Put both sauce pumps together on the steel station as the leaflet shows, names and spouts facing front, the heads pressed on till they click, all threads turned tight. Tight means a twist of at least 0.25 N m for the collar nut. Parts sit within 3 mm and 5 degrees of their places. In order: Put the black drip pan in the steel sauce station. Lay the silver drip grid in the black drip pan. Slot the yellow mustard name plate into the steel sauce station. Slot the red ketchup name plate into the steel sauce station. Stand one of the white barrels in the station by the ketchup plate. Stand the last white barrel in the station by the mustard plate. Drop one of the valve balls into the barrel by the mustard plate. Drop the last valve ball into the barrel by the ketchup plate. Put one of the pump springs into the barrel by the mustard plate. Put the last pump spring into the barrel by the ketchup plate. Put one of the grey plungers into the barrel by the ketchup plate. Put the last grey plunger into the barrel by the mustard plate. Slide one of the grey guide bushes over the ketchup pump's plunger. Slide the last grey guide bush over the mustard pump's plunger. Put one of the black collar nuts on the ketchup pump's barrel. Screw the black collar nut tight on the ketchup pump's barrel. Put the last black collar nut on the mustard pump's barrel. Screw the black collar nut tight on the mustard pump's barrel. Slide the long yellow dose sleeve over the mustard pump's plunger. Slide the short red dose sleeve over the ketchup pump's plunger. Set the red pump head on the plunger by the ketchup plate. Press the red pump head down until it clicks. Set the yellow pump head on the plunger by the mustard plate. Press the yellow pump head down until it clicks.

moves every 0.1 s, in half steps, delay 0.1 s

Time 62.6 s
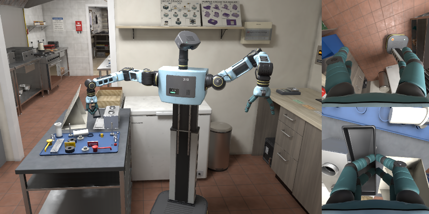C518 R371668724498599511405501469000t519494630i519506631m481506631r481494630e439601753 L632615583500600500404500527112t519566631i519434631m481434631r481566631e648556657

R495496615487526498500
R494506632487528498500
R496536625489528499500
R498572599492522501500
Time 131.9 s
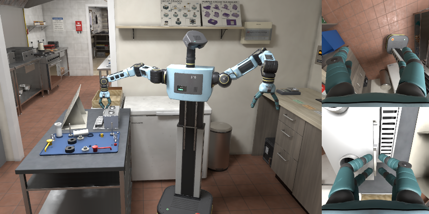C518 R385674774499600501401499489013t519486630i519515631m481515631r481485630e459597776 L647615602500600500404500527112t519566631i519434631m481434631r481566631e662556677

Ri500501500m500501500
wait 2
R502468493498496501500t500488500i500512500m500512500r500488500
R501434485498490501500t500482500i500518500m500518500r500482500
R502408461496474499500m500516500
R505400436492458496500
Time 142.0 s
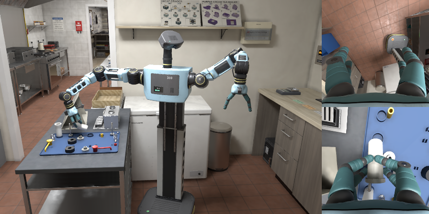C518 R353678693529595509527501404000t519489627i519505625m481523631r481476631e389596735 L606615595500600500404500528112t519566631i519434631m481434631r481566631e622556670

R487476466489504545500i500501500m500480492r500521492
Rt500499500i500502501m500481493r500519493
Rt500498501i500503502m500482494r500518494
Rr500519494
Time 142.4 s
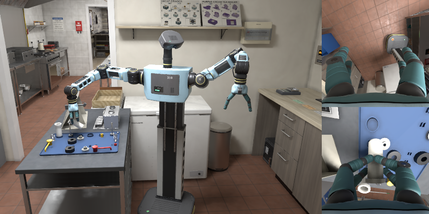C518 R350672687503600503525503403000t519489627i519505624m481524631r481477631e393594743 L607615595500600500404500528112t519566631i519434631m481434631r481566631e622556670

Rt500501500i500500501m500479492r500521492
Rt500502499i500499499m500478492r500522492
R499500498499500504500
R490506482494496521500t500500499i500499499m500479493r500521493
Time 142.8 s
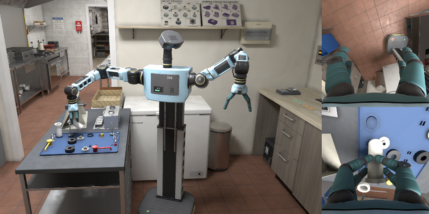C518 R349673687502600503525502403001t519489627i519506626m481524631r481476631e393594743 L606615595500600500404500528112t519566631i519434631m481434631r481566631e622556670

R478514459489492544500t500499500i500501500m500480493r500520493
R465522438481488565500i500499500m500479493r500521493
R459526423474486577500t500500501m500478492r500522492
R455530413471484585500t500501500i500498499
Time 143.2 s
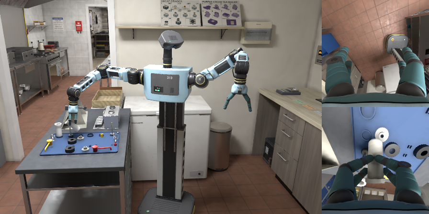C518 R346675682484599499527503404001t519489626i519506625m481524631r481476631e393594743 L606615595500600500404500528112t519566631i519434631m481434631r481566631e622556670

R457532411466482584500
R463534417467482576500
R472532431470484562500t500499500i500499500m500479492r500521492
R485522454480488542500i500500501
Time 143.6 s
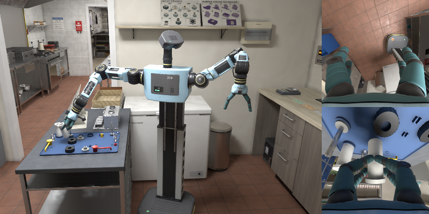C518 R336680668442580482533503406000t519490627i519506625m481524631r481476631e391595739 L607615595500600500404500528112t519566631i519434631m481434631r481566631e622556670

R495512477
Rt500501500i500499499m500478492r500522492
hold
Ri500499499
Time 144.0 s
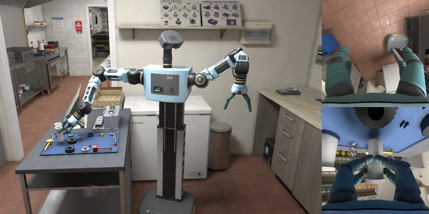C518 R334683662430566472538501407001t519489627i519506625m481524631r481476631e389598734 L606615595500600500404500528112t519566631i519434631m481434631r481566631e622556670

hold
hold
R500510500499500503500t500499500i500501500m500479493r500521493
R500520500496500506500m500480493r500520493
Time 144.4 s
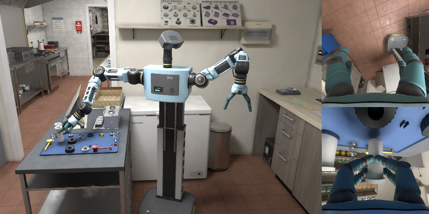C518 R334683662430566472538501408000t519490627i519506625m481524631r481476631e389598734 L606615595500600500404500528112t519566631i519434631m481434631r481566631e622556670

R503528501496498508500
R503528501i500499500m500479492r500521492
R503522501t500501500m500478492r500522492
R501518502499500503500
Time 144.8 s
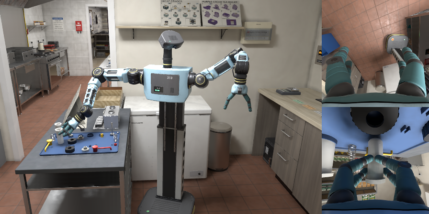C518 R334687661428563470539501408001t519489627i519506625m481524631r481476631e388599731 L606615595500600500404500528112t519566631i519434631m481434631r481566631e622556670

hold
hold
R501500504
Rm500479492r500521492
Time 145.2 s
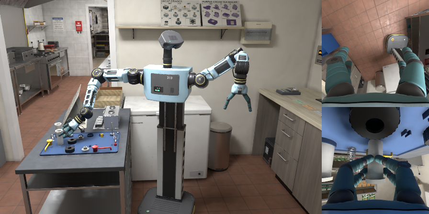C518 R334689661428562470539501408000t519490627i519506625m481524631r481476631e388600729 L606615595500600500404500528112t519566631i519434631m481434631r481566631e622556670

Rt500499500i500499500m500480493r500521493
Ri500501500r500520493
hold
Ri500499499m500479492r500521492
Rt500498501i500502501m500482494r500518494
Rt500489503i500513504m500494498r500506498
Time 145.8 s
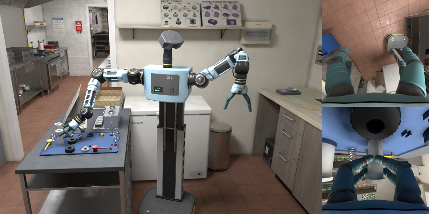C518 R334689661428562470539501408002t519489627i519506625m481524631r481476631e388600730 L606615595500600500404500528112t519566631i519434631m481434631r481566631e622556670

Rt500478504i500526506m500508500r500492500
Rt500477503i500528505m500513500r500487500
Ri500522502m500514500r500486500
Ri500511500m500509500r500491500
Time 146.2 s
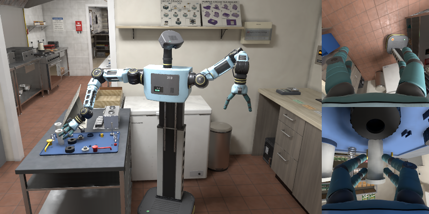C518 R334689662428562470539501408040t519470631i519526630m481529631r481471631e388600730 L606615595500600500404500528112t519566631i519434631m481434631r481566631e622556670

Ri500505500m500503500r500497500
hold
hold
hold
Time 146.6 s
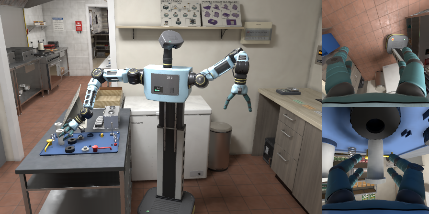C518 R334689661427562470539501408058t519463631i519537631m481537631r481463631e388600730 L606615595500600500404500528112t519566631i519434631m481434631r481566631e622556670

hold
hold
R513486506
R525472511
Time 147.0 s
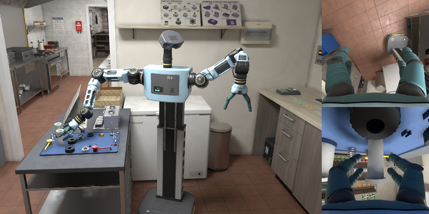C518 R334689661428562470539501408058t519463631i519537631m481537631r481463631e388600730 L606615595500600500404500528112t519566631i519434631m481434631r481566631e622556670

R535460516
R538454515e517486545
R536456516e517488545
R534460514e515490541
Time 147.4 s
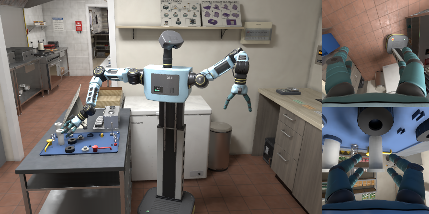C518 R339683664428562470539501408058t519463631i519537631m481537631r481463631e389598735 L607615595500600500404500528112t519566631i519434631m481434631r481566631e622556670

R522474510e511492528
R513486506
hold
hold
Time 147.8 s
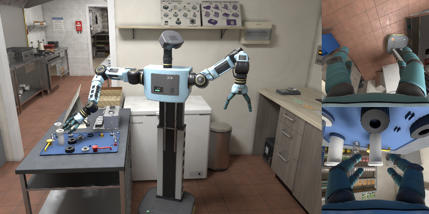C518 R342679665428562470539501408058t519463631i519537631m481537631r481463631e392596740 L607615595500600500404500528112t519566631i519434631m481434631r481566631e622556670

hold
R489480499509502482500t500505500i500495500m500495500r500505500
R477460495516506464500
R463454491525508440500t500505500i500495500m500495500r500505500
R457460484528508424500t500502500i500497500m500497500r500503500
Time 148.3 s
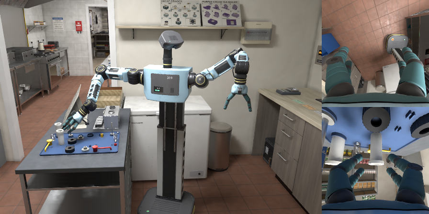C518 R341677665432568474537502407052t519466631i519535631m481534631r481466631e392595741 L606615595500600500404500528112t519566631i519434631m481434631r481566631e622556670

R455468477530506411500t500507499i500489499m500489499r500511499
R455472472529506407500t500503500i500495500m500495500r500505500
R464476472525506414500t500499500i500501500m500501500r500499500
R474480477519504429500t500497501i500504501
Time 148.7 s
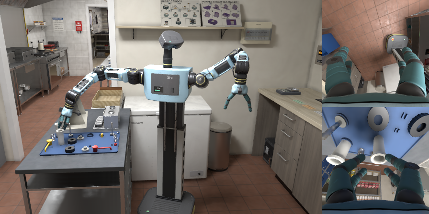C518 R334672664468594491533503406039t519472630i519527631m481527630r481473631e388597731 L607615595500600500404500528112t519566631i519434631m481434631r481566631e622556670

R487486485510502453500r500496500
R496490495505502475500
hold
hold
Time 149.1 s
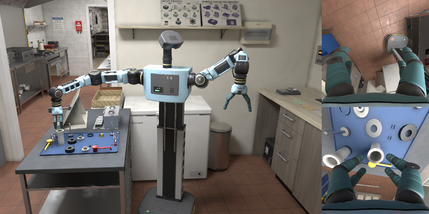C518 R331670660500600499532499405046t519469631i519531631m481531631r481469631e385600713 L606615595500600500404500528112t519566631i519434631m481434631r481566631e622556670

hold
hold
hold
hold
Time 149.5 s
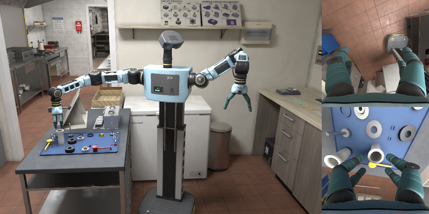C518 R331669661501600500531500405046t519469631i519531632m481531631r481469631e385601713 L606615595500600500404500528112t519566631i519434631m481434631r481566631e622556670

R507518502501498502500
R511536503
R511546503
R507544502
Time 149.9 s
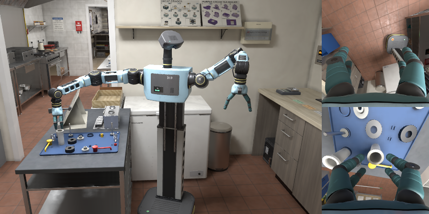C518 R331672661500600500532500405046t519469631i519531632m481531631r481469631e385601713 L606615595500600500404500528112t519566631i519434631m481434631r481566631e622556670

R503536501
R501528502
hold
hold
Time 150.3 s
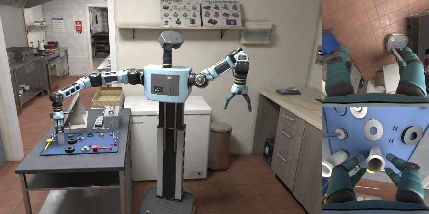C518 R332679661500600500532500405046t519469631i519531632m481531631r481469631e385603711 L606615595500600500404500528112t519566631i519434631m481434631r481566631e622556670

hold
hold
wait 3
Rt500512499i500487499m500489500r500512500
hold
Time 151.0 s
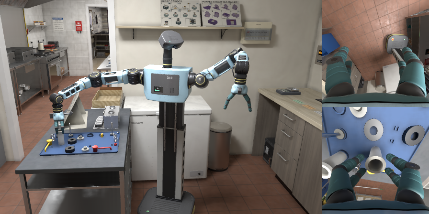C518 R332680661500600500532500405046t519469631i519531632m481531631r481469631e385603711 L606615595500600500404500528112t519566631i519434631m481434631r481566631e622556670

Rt500511499m500488500r500512500
Rt500501500i500499500m500499500r500501500
Rt500504499i500492498m500492498r500507498
R503500501t500509497i500484495m500485495r500515495
Rt500513495i500479492m500479492r500520492
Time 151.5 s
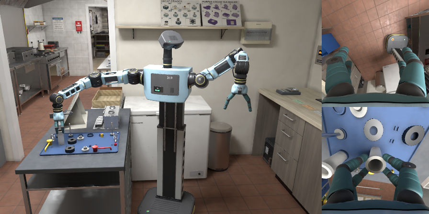C518 R332679661500600500532500405029t519477631i519523631m481524631r481477631e385603711 L606615595500600500404500528112t519566631i519434631m481434631r481566631e622556670

Rm500480493
Rr500519493
Ri500482493
Rt499510497
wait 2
R500466519500504500500
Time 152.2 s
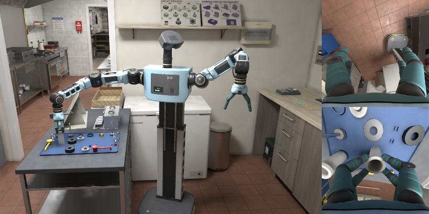C518 R332680661500600500532500405025t519480630i519521631m481523631r481477631e385603711 L606615595500600500404500528112t519566631i519434631m481434631r481566631e622556670

R499436536500508500500
R497406564500516500500
R498394585500520500500
R498388597500524500500
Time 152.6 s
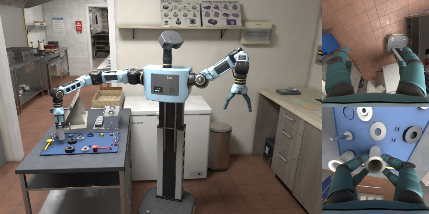C518 R331670666500600500527500404025t519480630i519521631m481523631r481477631e385600717 L606615595500600500404500528112t519566631i519434631m481434631r481566631e622556670

R498386604500524500500
R499386603502526499500e521484577
R499386603501526497500e524492570
R502388604501526497500
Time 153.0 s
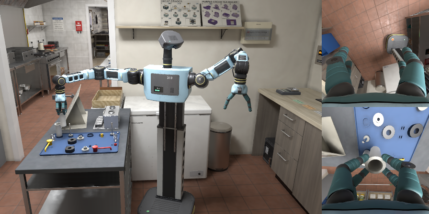C518 R331652683499600500514500401025t519480630i519521631m481523631r481477631e388595732 L606615595500600500404500528112t519566631i519434631m481434631r481566631e622556670

R503388606501526497500
R504388606502526499500
R506388605502526499500
R508388604502526499500e519480532
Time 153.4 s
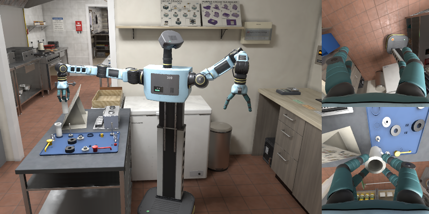C518 R331634699499600500499500400025t519480630i519521631m481523631r481477631e392594741 L606615595500600500404500528112t519566631i519434631m481434631r481566631e622556670

R508388604499526498500e520464529
R509392600501524497500e520448523
R508398590502522499500e523440520
R507426563e516452512
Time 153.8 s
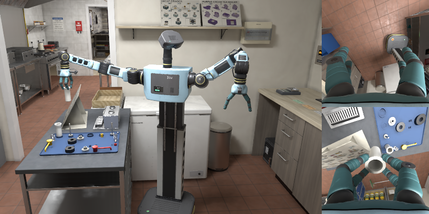C518 R332616716500600500485500401025t519480630i519521631m481523631r481477631e396590747 L606615595500600500404500528112t519566631i519434631m481434631r481566631e622556670

hold
R504484511500504500500
R501496504500502500500
hold
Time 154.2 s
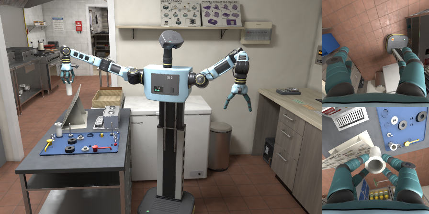C518 R333609721500600500480500402025t519480630i519521631m481523631r481477631e398584748 L607615595500600500404500528112t519566631i519434631m481434631r481566631e622556670

hold
R503498501 B499503500
B495510500
B489521500
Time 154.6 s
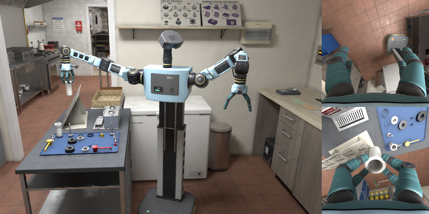C518 R333609721500600500480500402025t519480630i519521631m481523631r481477631e398584748 L607615595500600500404500528112t519566631i519434631m481434631r481566631e622556670

B483532500
B479542500
B475550500
B472556500
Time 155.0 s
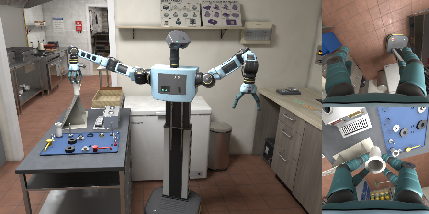C518 R349609725500600500480500402025t519480630i519521631m481523631r481477631e412583751 L623615598500600500404500528112t519566631i519434631m481434631r481566631e636556673

B470559500
B469559500
B470558500
B472555500
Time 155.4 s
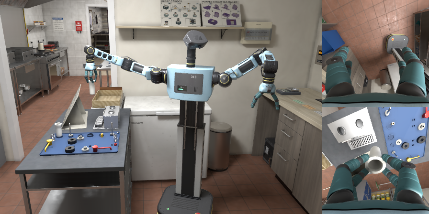C518 R376609730500600500480500402025t519480630i519521631m481523631r481477631e438584756 L650615603500600500404500527112t519566631i519434631m481434631r481566631e662556678

Ri501482494m501480493r501519493 B475549500
B479541500
B484532500
B490521500
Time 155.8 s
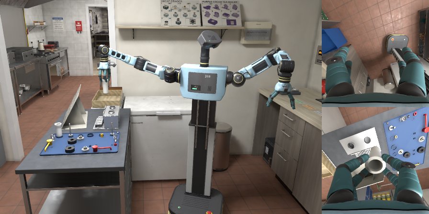C518 R399608734499600500480500402025t519480630i519521631m481523631r481477631e461584760 L673615608499600500404499528112t519566631i519434631m481434631r481566631e685556682

B495509500
hold
Rt499509498i501482494m501480493r501519493
Ri501482494m501480493r501519493
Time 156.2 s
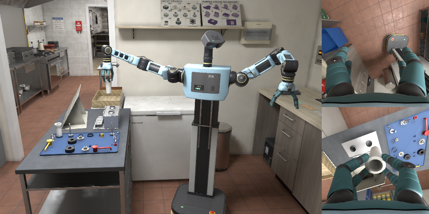C518 R402609735500600500480500402025t519479630i519521631m481523631r481477631e467584761 L676615609500600500404500528112t519566631i519434631m481434631r481566631e691556683

Ri501482494m501480493r501519493
Rt499510497i501482494m501480493r501520493
Ri501482494m501480493r501520493
Ri501482493m501480493r501520493
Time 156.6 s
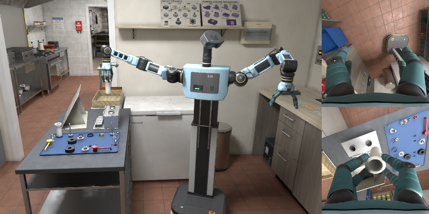C518 R402609735500600500480500402025t519479630i519521631m481523631r481477631e467584761 L676615609500600500404500528112t519566631i519434631m481434631r481566631e691556683

Ri501482493m501480493r501520493
Ri501482493m501480493r501520493
Ri501482494m501480493r501520493
Ri501483494m501480493r501520493
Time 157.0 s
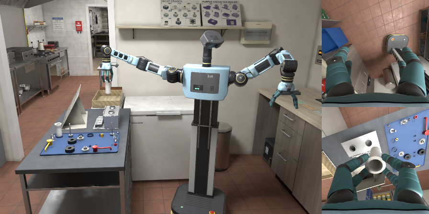C518 R401609735500600500480500402025t519479630i519521631m481523631r481477631e467584761 L675615609500600500404500528112t519566631i519434631m481434631r481566631e691556683

Ri501483494m501480493r501520493
R503500503i501482493m501480493r501520493
R500516521500504500500i501482494m501480493r501520493e513492515
R499534544500510500500i501482494m501480493r501520493e526482529
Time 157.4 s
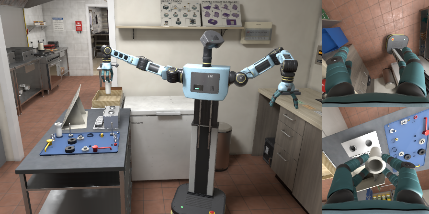C518 R402609735500600500480500402025t519479630i519521631m481523631r481477631e467584762 L676615609500600500404500528112t519566631i519434631m481434631r481566631e691556683

R500552571500518500500i501483494m501480493r501520493e536482541
R499564589499522503500i501482493m501480493r501520493e537492545
R500572599499524503500i501482493m501480493r501520493
R499576601499524503500i502482493m501480493r501520493
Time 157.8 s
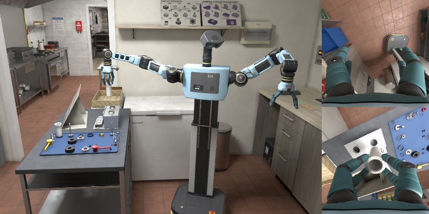C518 R401618746500600500471500404025t519479630i519521631m481523631r481477631e471581767 L676615609500600500404500528112t519566631i519434631m481434631r481566631e691556683

R499578601501524502500i502483494m501480493r502520493
R498578599501526502500i502483494m502480493r502520493
R498578599501526502500i502483494m502480493r502520493
R498576597501524502500i502483494m502480493r502520493
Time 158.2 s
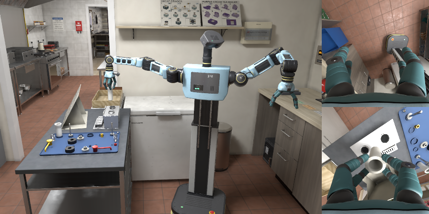C518 R400631762499600500458499409025t519479630i519521631m481523631r481477631e476584773 L676615609500600500404500528112t519566631i519434631m481434631r481566631e691556683

R498572580501520502500i502483494m502480493r502520493
R500564559501514502500i502483494m502480493r502520493
R502544533i502483494m502480493r502520493
Ri502483494m502480493r502520493
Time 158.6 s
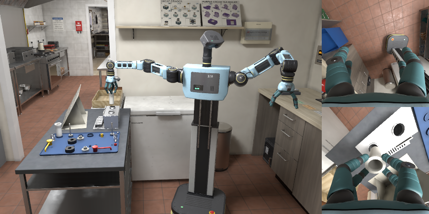C518 R400643775498600500448499414025t519479630i519521631m481523631r481477631e477589775 L676615609500600500404500528112t519566631i519434631m481434631r481566631e691556683

R501506504i502483494m502480493r502520493
R502500499502500499500i502483493m502480492r502520492
Ri502483493m502480492r502520492
Ri502483494m502480493r502520493
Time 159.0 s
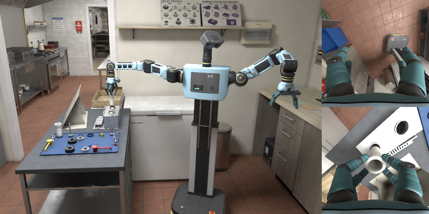C518 R400645776498600500448499415025t519479630i519521631m481523631r481477631e478590775 L676615609500600500404500528112t519566631i519434631m481434631r481566631e691556683

Ri502483494m502481493r502520493
Ri502483494m502481493r502520493
Ri502483494m502481493r502520493
Ri502483494m502481493r502520493
Ri502483494m502481493r502520493
Ri502483494m502481493r502520493
Ri502483494m502481493r502520493
Ri502483494m502481493r502520493
Ri502483494m502481493r502520493
Ri502483494m502481493r502520493
Ri502483494m502481493r502520493
Ri502483494m502481493r502520493
Ri502483494m502481493r502520493
Ri502483494m502481493r502520493
Ri502483494m502481493r502520493
R501504497i502483494m502481493r502520493
R503512497499500498500i502483494m502481493r502520493
R505518496i502483494m502481493r502520493
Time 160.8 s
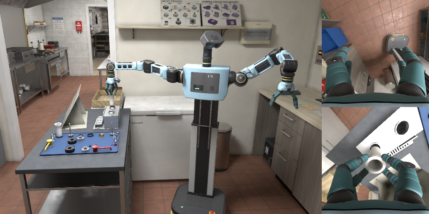C518 R400645776498600501448500415025t519479630i519520631m481523630r481477631e477590775 L676615609500600500404500528112t519566631i519434631m481434631r481566631e691556683

R505520496i502483494m502481493r502520493
R504520499i502483494m502481493r502520493
R502522499i502483494m502481493r502520493
R502532499i502483494m502481493r502520493
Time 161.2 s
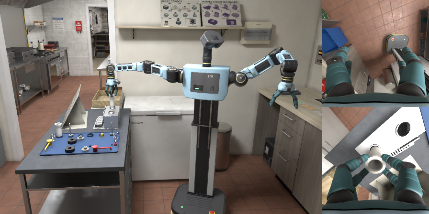C518 R400649775499600500448500415025t519479630i519520631m481523630r481477631e477591775 L676615609500600500404500528112t519566631i519434631m481434631r481566631e691556683

R502546499i502483494m502481493r502520493
R502562499i502483494m502481493r502520493
R500570500i502483494m502481493r502520493
R500572500i502483494m502481493r502520493
